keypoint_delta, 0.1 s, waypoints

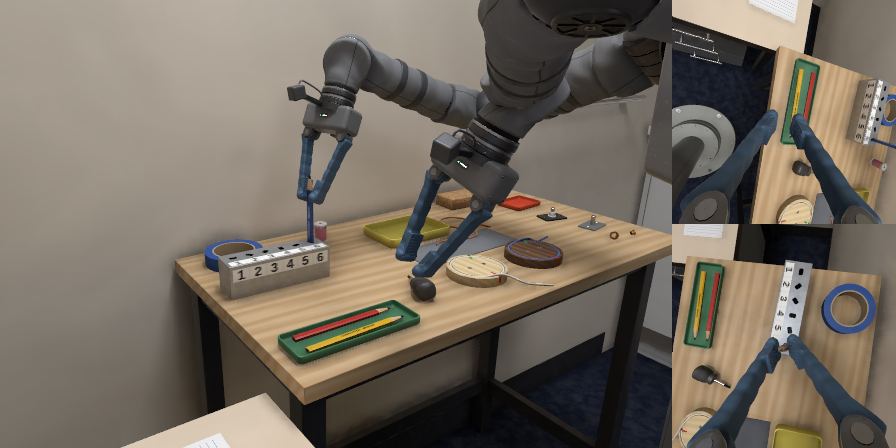R -45 279 956, -27 91 -33, -77 0 64, 11. L 106 284 672, -45 89 6, -53 -32 78, 19. Camera 428, 0 33 94, 100 0 0

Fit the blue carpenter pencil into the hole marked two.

R501492500490500507506500493 L499501501
